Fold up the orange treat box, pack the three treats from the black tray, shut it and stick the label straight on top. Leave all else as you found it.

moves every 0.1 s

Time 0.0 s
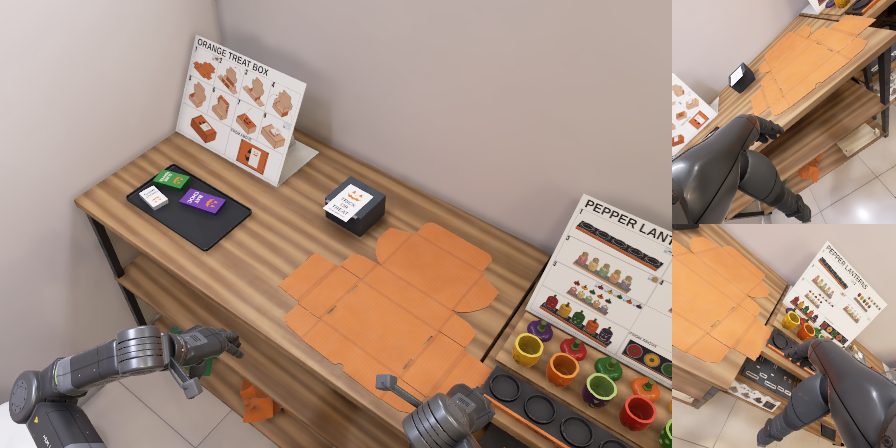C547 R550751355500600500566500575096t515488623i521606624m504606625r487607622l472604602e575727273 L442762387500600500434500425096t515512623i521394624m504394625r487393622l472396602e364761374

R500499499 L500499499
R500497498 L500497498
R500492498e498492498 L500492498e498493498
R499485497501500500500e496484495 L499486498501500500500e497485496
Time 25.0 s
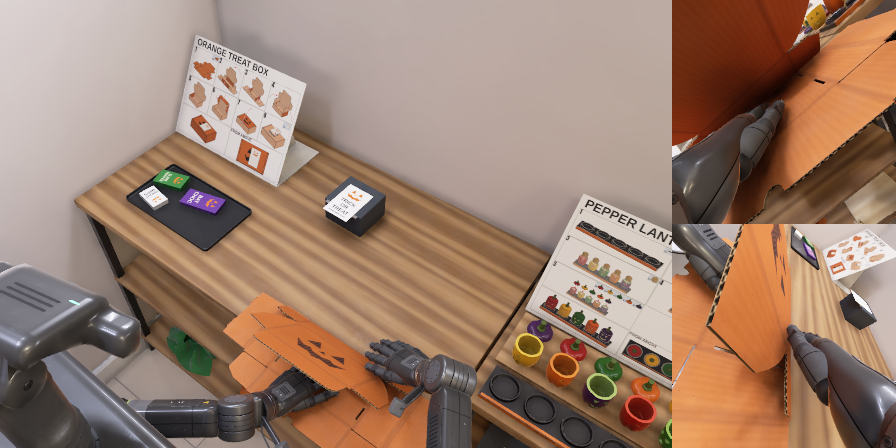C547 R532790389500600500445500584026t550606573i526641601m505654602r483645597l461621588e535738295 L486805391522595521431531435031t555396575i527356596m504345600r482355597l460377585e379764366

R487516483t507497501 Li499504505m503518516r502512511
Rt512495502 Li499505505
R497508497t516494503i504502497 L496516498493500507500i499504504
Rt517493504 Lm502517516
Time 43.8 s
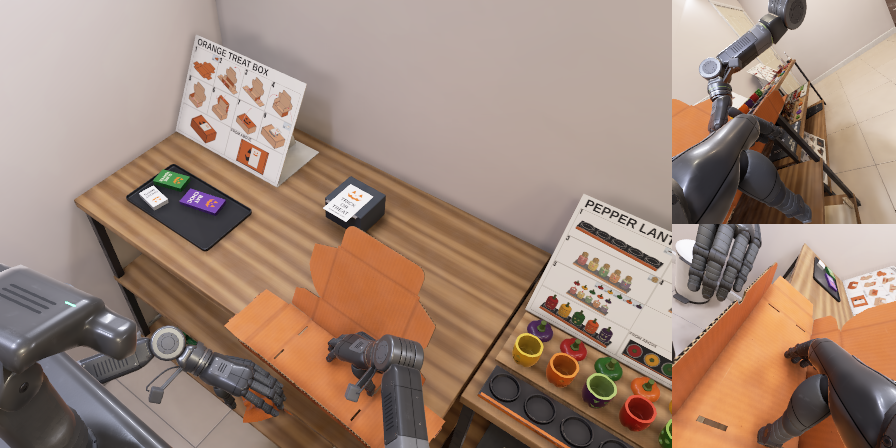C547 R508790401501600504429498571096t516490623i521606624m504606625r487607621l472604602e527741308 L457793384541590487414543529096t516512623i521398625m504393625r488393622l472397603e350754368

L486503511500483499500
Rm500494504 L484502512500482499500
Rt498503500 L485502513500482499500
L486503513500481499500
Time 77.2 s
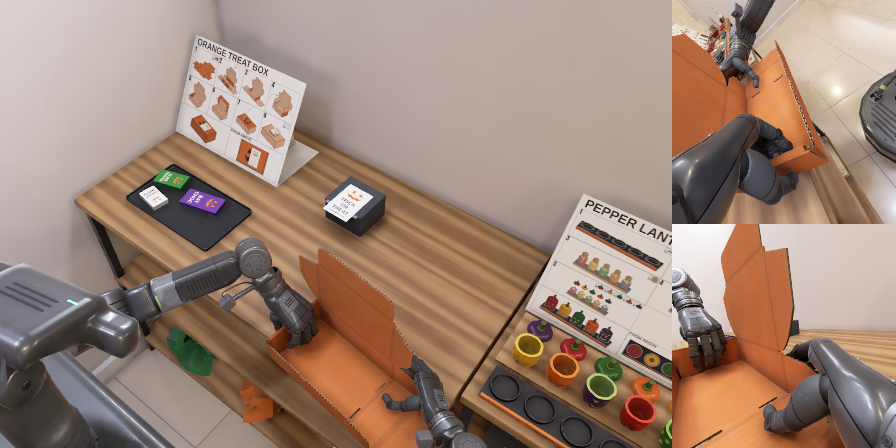C547 R530788395431554548524454586054t519513621i521582625m504582625r487583621l473584609e517753292 L475787421496600504420494559015t516474623i526446624m505442624r488432621l472439610e390742406

Lt501501500r500501500
Lm500499500r500503500
Lt500506500i500488500m500492500r500496501l501492500
Lt499509501i498484500m500488501r500491501l501491500
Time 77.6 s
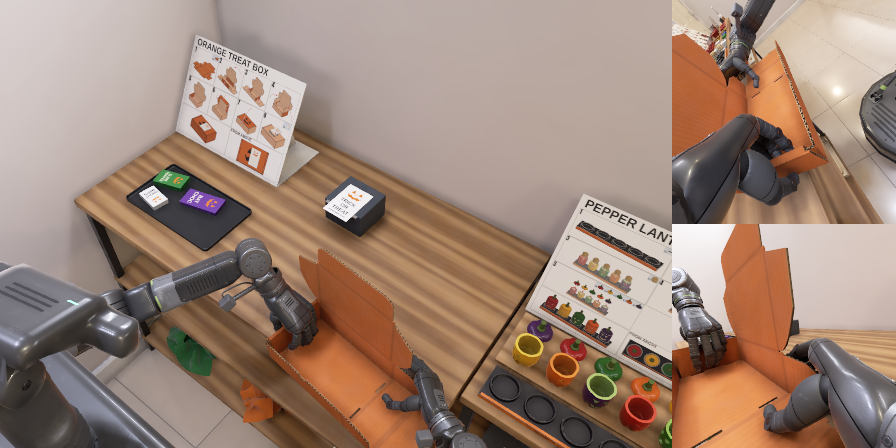C547 R530788395431554548524454586054t519513621i521582625m504582625r487583621l473584609e517753292 L476787421496600503419495559022t516476623i526441625m505438624r488433621l472435610e390742406

Lt499507501i496486500m499489501r500492501l501491500
Lt499502501r500497500l499493499
Lt500498500i497498500
Li498499500m500499500
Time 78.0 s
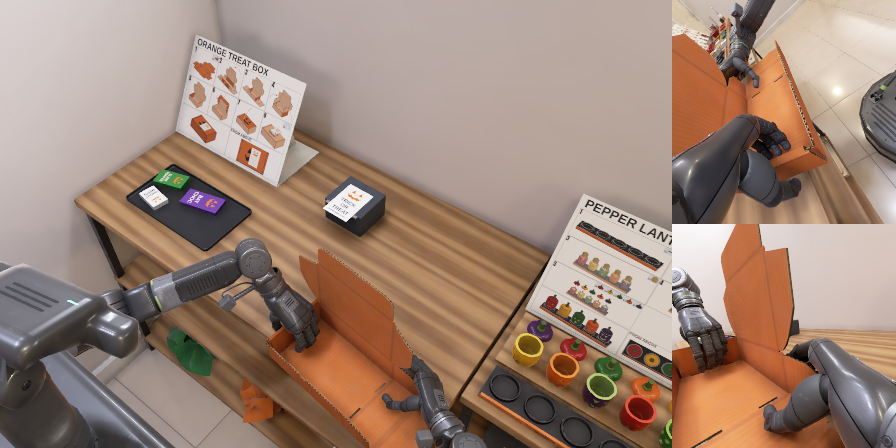C547 R530788395431554548524454586054t519513621i521582625m504582625r487583621l473584609e517753292 L475787421496600503419495559040t515482624i522427625m504427625r488425622l473425609e390742406

L499492502l500499500
L496478506
L497469508
Rt475492497 L501467508
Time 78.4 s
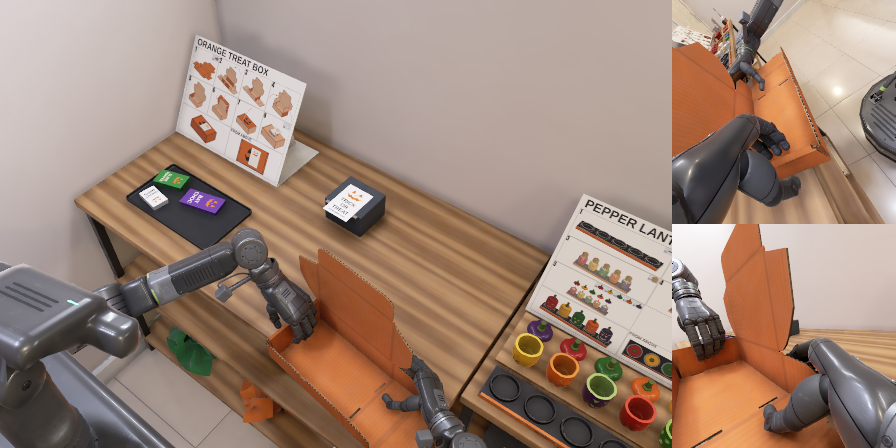C547 R530788395431554548524454586054t519513621i521582625m504582625r487583621l473584609e517753292 L474779423496600504419495559039t515480624i521427625m504426625r488426622l473424609e389740408

L499473511
L492482517
Ri501497501 L490495515
L495508508
